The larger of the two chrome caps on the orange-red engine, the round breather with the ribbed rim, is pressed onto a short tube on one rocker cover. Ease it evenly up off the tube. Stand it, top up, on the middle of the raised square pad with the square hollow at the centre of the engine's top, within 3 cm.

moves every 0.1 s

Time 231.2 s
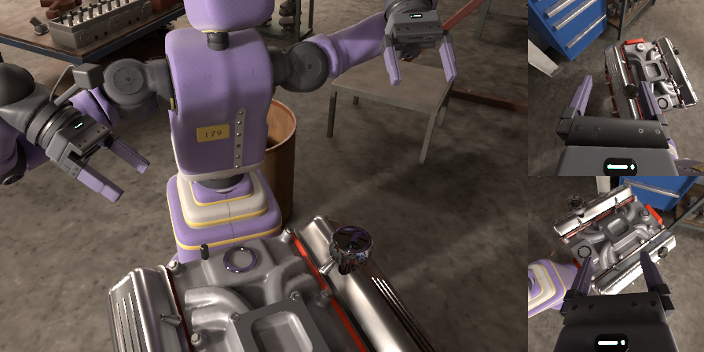C538 R459591367578556472479482404068e395607403 L557572397507551414400504494068e575580479

R500500501 L500500501
R505502503
R513506505501501501500
R523511508503502503500
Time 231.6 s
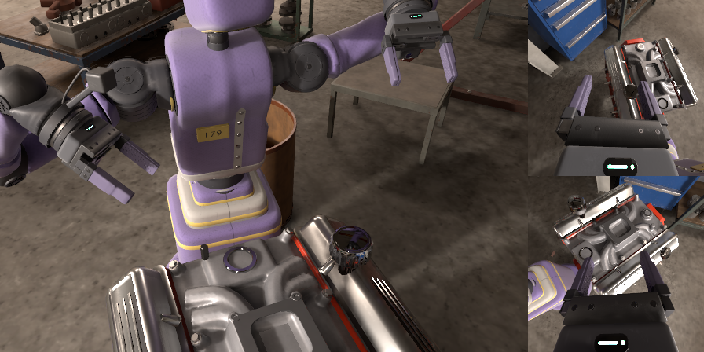C538 R462592367577557472479482404068e396607402 L557572397507551414400503494068e575580479

R532515510504502504500
R538517512504503504500
R542518514504503504500
R544519515504503504500 L499499502
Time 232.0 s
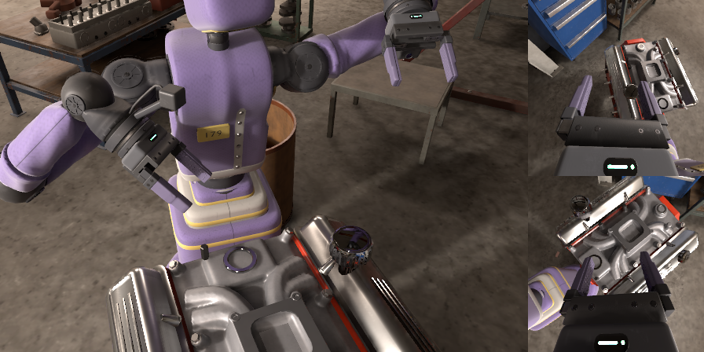C538 R481601373572564473475488404068e405608393 L557572397507551414400503494068e575580479

R545519515504503504500
R544518514505503505500
R544519514505503505500
R544520514504503504500
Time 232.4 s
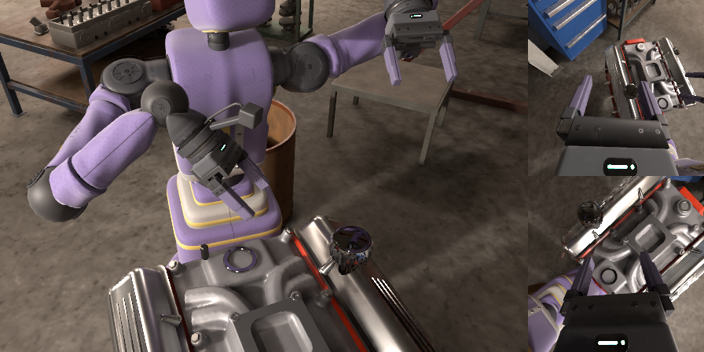C538 R499609377566571475472492404068e424609384 L557572397507551414400503494068e575580479

R543521514504503504500
R541523513505503504500
R540524512505503504500
R536523511504503504500
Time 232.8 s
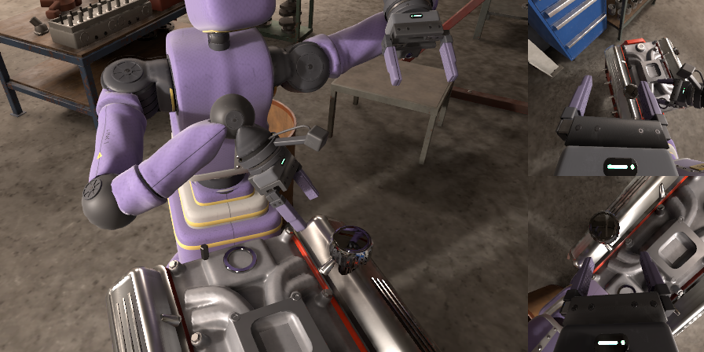C538 R521621383559578477467497406068e444611382 L557572397507551414400503494068e575580479

R530521509503503503500
R523518506503502502500
R517514505502501502500
R509509503501501501500
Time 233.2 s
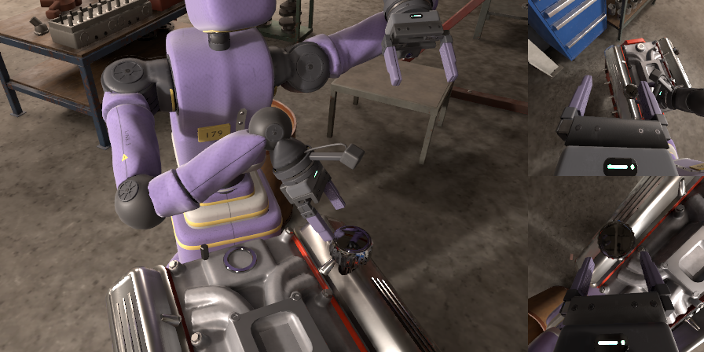C538 R530628385555581479465499406068e455613384 L557572397507551414400503494068e575580479

hold
hold
R499499501
hold
hold
R499499501
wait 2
R501504500
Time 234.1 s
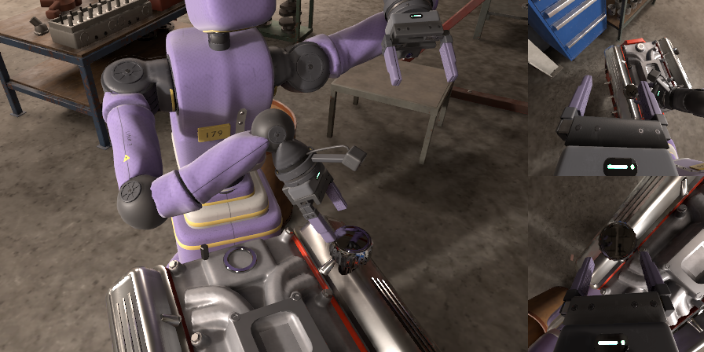C538 R531629385555581479464500407068e455614384 L557572397507551414400503494068e575580479

R505509498
R508514496
R510516494500500500500
R509516495
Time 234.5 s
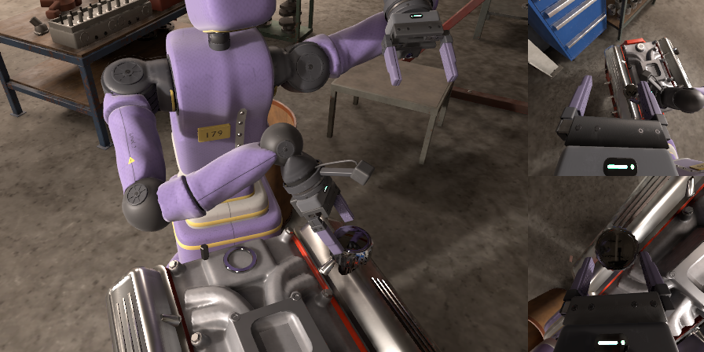C538 R535635383555581479465500407068e457616385 L557572397507551414400503494068e575580479

R508514496
R507511498
R505508499
R502504499
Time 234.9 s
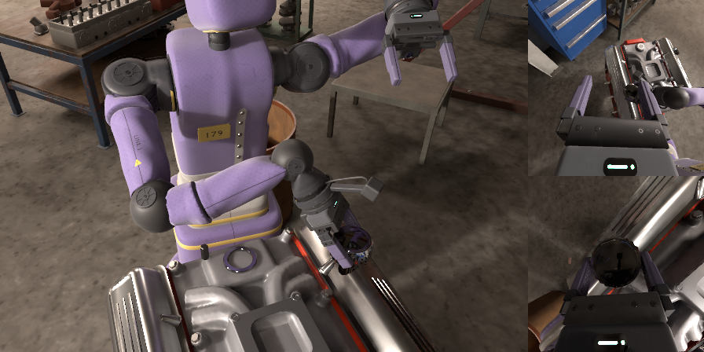C538 R538640382555581479464500407068e459618387 L557572397507551414400503494068e575580479

R500501500
hold
hold
R499499501500500500460
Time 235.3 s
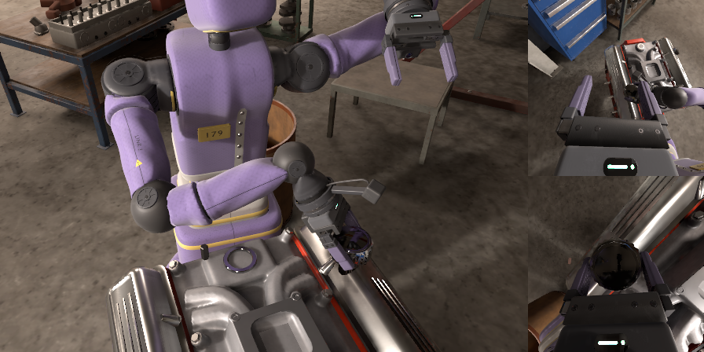C538 R539641382555581479464500407068e459619387 L557572397507551414400503494068e575580479

R499499501500500500460
R499499501500500500460
R499499501500500500490
R499499501500500500490
R499498501500500500490
R499496501
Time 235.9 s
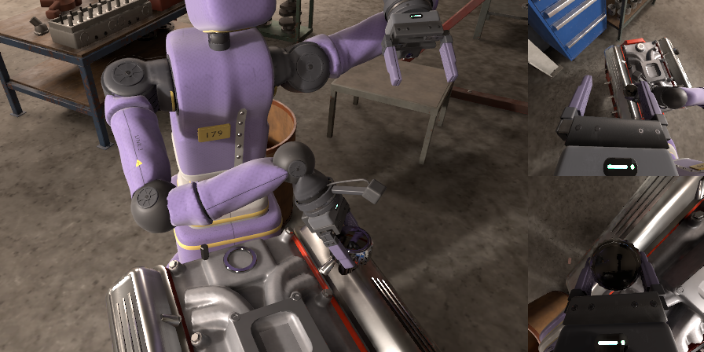C538 R539641382555581479464500407060e459618387 L557572397507551414400503494068e575580479

R499494501
R499493500
R499490500
R499487501
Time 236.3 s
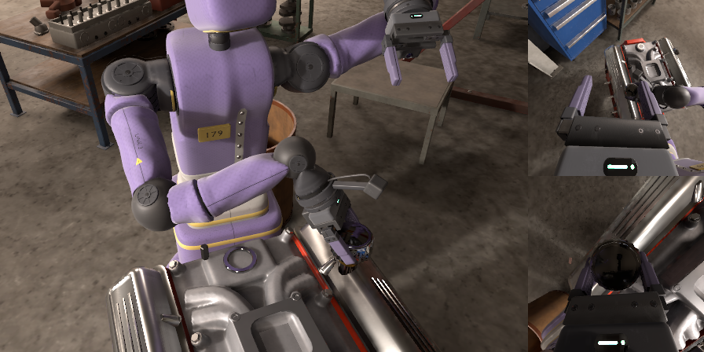C538 R539638382555581479465500407060e460617386 L557572397507551414400503494068e575580479

R498485501
R498485501
R499487501
R499490501
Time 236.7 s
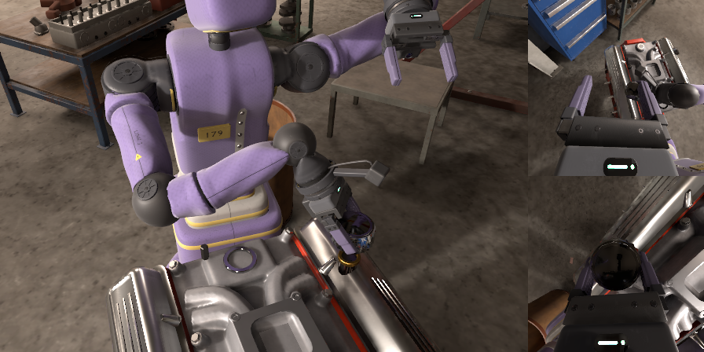C538 R539632382555581479464500407060e461614385 L557572397507551414400503494068e575580479

hold
hold
hold
R492498491500502499500
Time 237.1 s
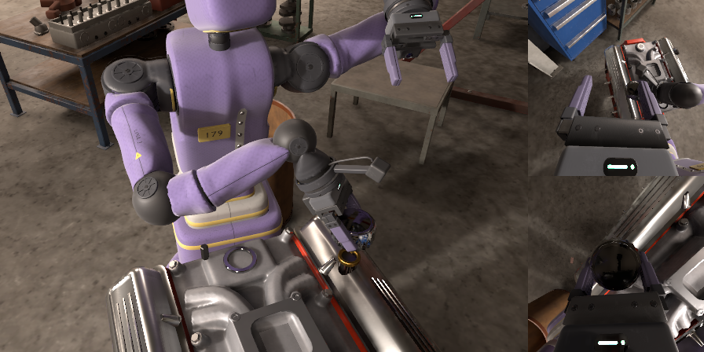C538 R538631382555581479464500407060e461613385 L557572397507551414400503494068e575580479

R484496481500505499500
R476496472500508500500
R470496465500509501500
R467497461500510500500
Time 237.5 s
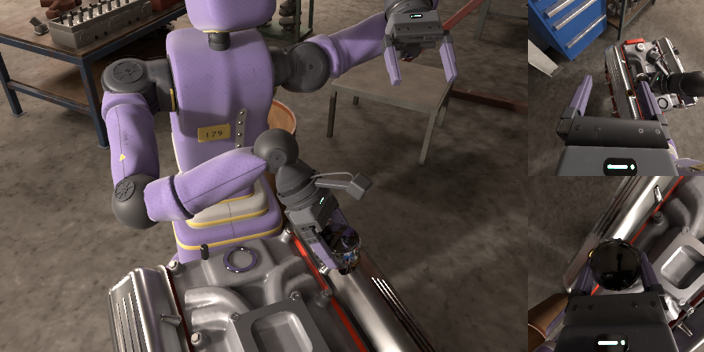C538 R529630370552581474455500411060e452613383 L557572397507551414400503494068e575580479

R466499459499511500500
R466503458499511500500
R467506460500510500500
R472513467500508500500
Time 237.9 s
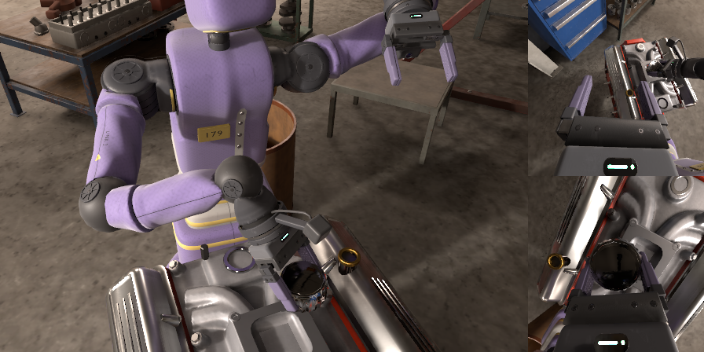C538 R514631351548581466441500419060e441613382 L557572397507551414400503494068e575580479

R478520476499506500500
R487521486
R495519496500501500500
R498515500
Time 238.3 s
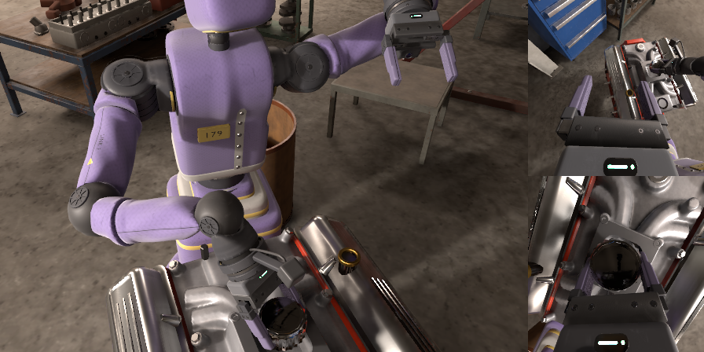C538 R508640344546581463437500422060e437617383 L557572397507551414400503494068e575580479

R499509501
R499505501
R499502501
R499500501
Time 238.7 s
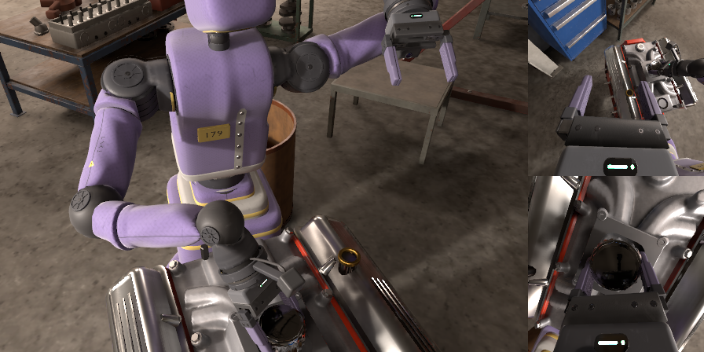C538 R508644344546581463437500422060e436618384 L557572397507551414400503494068e575580479

R499500501
hold
hold
R499500501500500500510
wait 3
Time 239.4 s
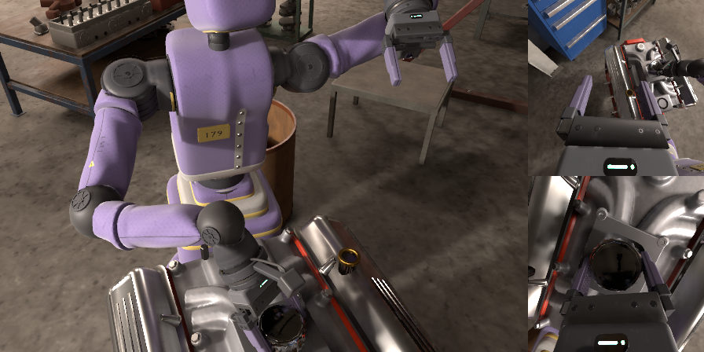C538 R508644344545581463437500422068e437618384 L557572397507551414400503494068e575580479

R497496503
R494490505
R491481507
R488473510
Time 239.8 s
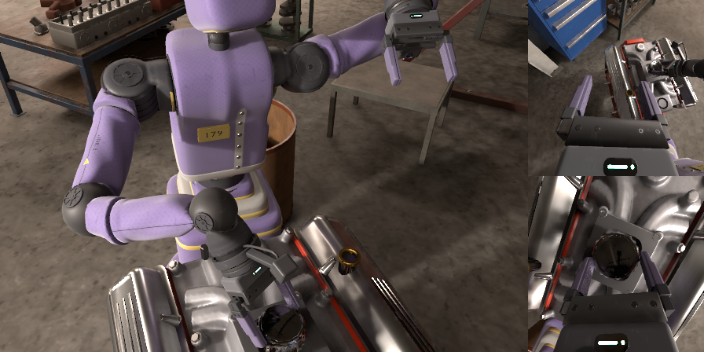C538 R505638346546581463437500422068e434617384 L557572397507551414400503494068e575580479

R487469511
R487468510
R490471508
R493476506
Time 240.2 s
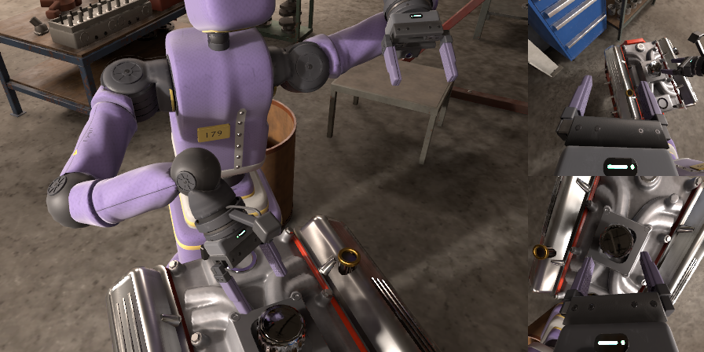C538 R501625350545581463437500422068e431611383 L557572397507551414400503494068e575580479

R495483504
hold
hold
hold
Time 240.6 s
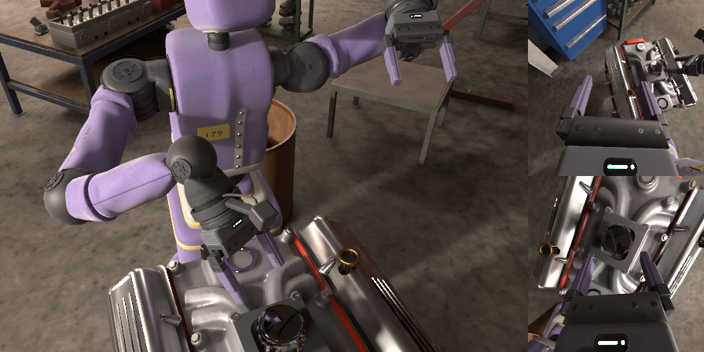C538 R500622351545581463437500422068e430609382 L557572397507551414400503494068e575580479

hold
hold
hold
hold
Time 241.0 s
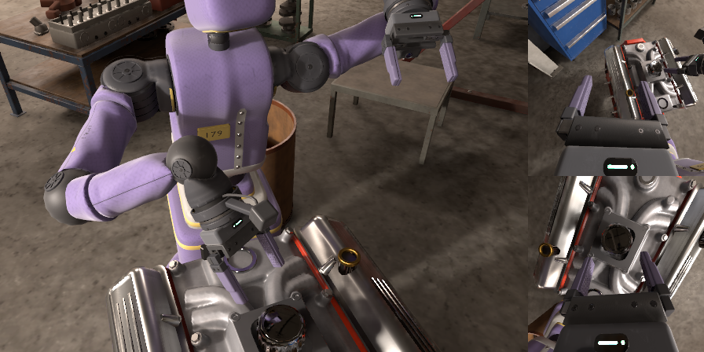C538 R500622351545581463437500422068e430609382 L557572397507551414400503494068e575580479

hold
hold
hold
hold
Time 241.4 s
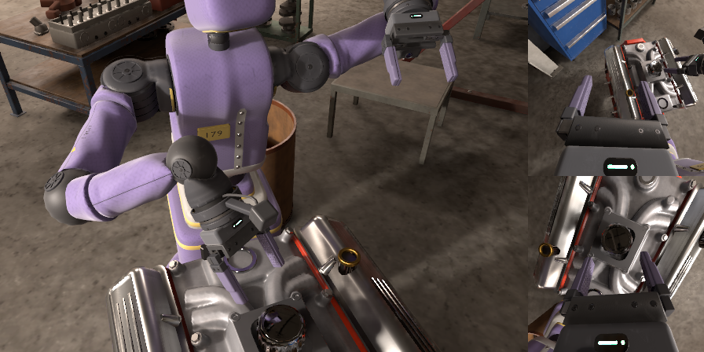C538 R500622351545581463437500422068e430609382 L557572397507551414400503494068e575580479

done
